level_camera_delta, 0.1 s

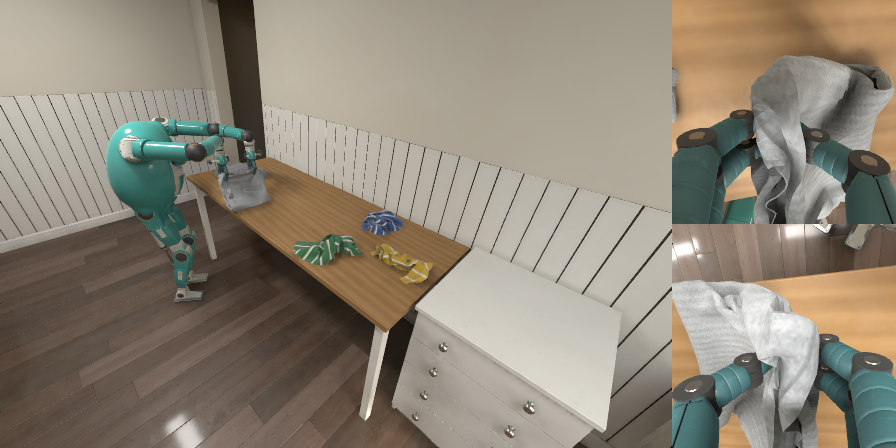R -666 714 1659, 7 99 -9, -66 11 74, 9, tips 0 -13 144, 12 13 145, -12 13 145. L -519 714 1780, 7 99 -10, 57 -12 -81, 5, tips 0 10 144, 12 -12 145, -12 -12 146. Base. Camera 1666, 2 52 85, 100 -5 0

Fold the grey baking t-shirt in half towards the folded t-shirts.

R502497498500500500491t500508497i500493498m500493498 L502497499501499500495t500491496i500508497m500507498 B500500500
